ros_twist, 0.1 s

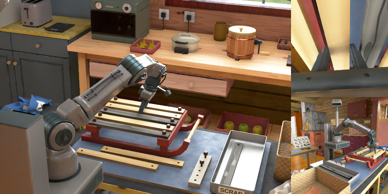R 709 -80 126, -1 31 -95, -100 -2 0, 39. Base. Camera -1158 -787 1117, 85 32 -42, 35 -94 1

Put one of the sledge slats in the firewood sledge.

twist: {linear: {x: 0.000, y: -0.001, z: 0.000}, angular: {x: 0.05, y: 0.00, z: 0.00}}
gripper: {position: 0.052}
cmd_vel: {linear: {x: 0.000, y: 0.000}, angular: {z: 0.00}}
